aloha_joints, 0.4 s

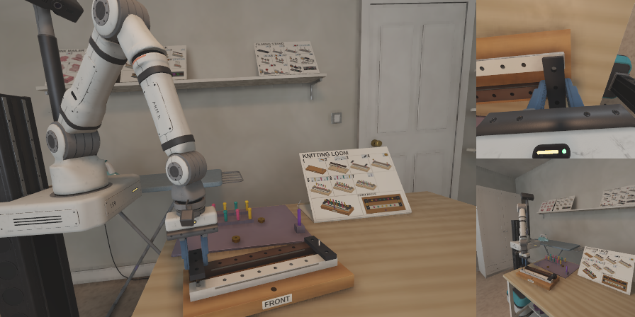R joints 30 43 120 -1 17 49, 448 -225 97, 0 -1 -100, -98 -21 0, 31. Torso joints 604. Base. Camera 550 -695 406, 2 99 -15, 100 -3 -6
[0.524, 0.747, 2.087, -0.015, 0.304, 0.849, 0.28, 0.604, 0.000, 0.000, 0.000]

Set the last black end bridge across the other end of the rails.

[0.524, 0.769, 2.082, -0.016, 0.286, 0.850, 0.00, 0.604, 0.000, 0.000, 0.000]
